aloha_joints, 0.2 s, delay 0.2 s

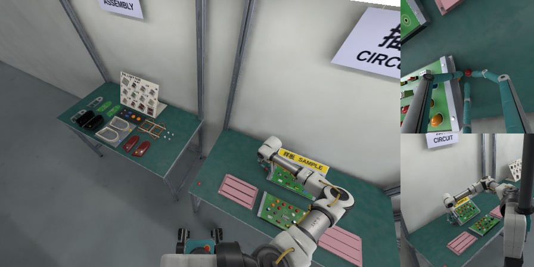R joints 80 62 -99 96 73 -80 31, 556 -472 808, -3 -20 -98, 99 12 -6, 26, tips 0 -20 200, 16 10 199, -16 9 199. Torso joints 365. Base. Camera 76 -10 1881, 58 1 -81, 0 -100 -1
[1.391, 1.085, -1.728, 1.681, 1.272, -1.391, 0.539, 0.15, 0.000, -0.020, 0.200, 0.016, 0.010, 0.199, -0.016, 0.009, 0.199, 0.365, 0.000, 0.000, 0.000]

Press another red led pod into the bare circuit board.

[1.352, 1.070, -1.735, 1.648, 1.252, -1.349, 0.537, 0.15, 0.000, -0.020, 0.200, 0.016, 0.010, 0.199, -0.016, 0.009, 0.199, 0.365, 0.000, 0.000, 0.000]
